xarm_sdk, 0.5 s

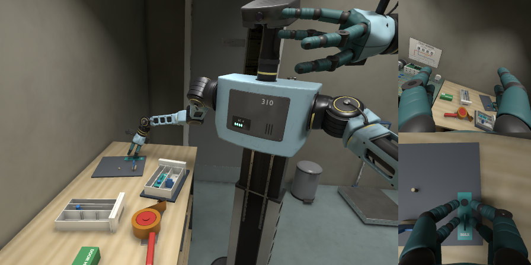R 11 -742 51, 29 -34 -89, -77 -64 0, 17, tips 19 -16 131, 19 17 131, -19 16 131, -19 -16 131. L 380 136 691, 48 -87 -7, -80 -47 38, 112, tips 19 66 131, 19 -66 131, -19 -66 131, -19 66 131. Base. Camera 800 223 679, -78 -50 -37, -55 83 4
right.set_servo_cartesian([11.2, -741.8, 50.6, -179.7, -26.6, -50.5])
right.set_gripper_position(126)
right.move_thumb(18.5, -16.2, 130.8)
right.move_index(18.6, 16.6, 130.7)
right.move_middle(-18.6, 16.2, 131.0)
right.move_ring(-18.6, -16.4, 130.8)
left.set_servo_cartesian([379.6, 136.3, 691.0, 100.6, -67.1, 19.0])
left.set_gripper_position(850)
left.move_thumb(18.6, 66.1, 131.0)
left.move_index(18.6, -66.2, 131.0)
left.move_middle(-18.6, -66.2, 131.0)
left.move_ring(-18.6, 66.2, 131.0)
base.move(0.0, 0.0, 0.0)

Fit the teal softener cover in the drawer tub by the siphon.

right.set_servo_cartesian([11.6, -742.4, 37.2, -179.7, -26.6, -50.6])
right.set_gripper_position(20)
right.move_thumb(18.5, -8.6, 130.9)
right.move_index(18.6, 9.3, 130.7)
right.move_middle(-18.6, 7.1, 131.0)
right.move_ring(-18.6, -9.2, 130.8)
left.set_servo_cartesian([379.5, 135.9, 691.0, 100.5, -67.1, 19.1])
base.move(0.1, 0.1, 0.0)
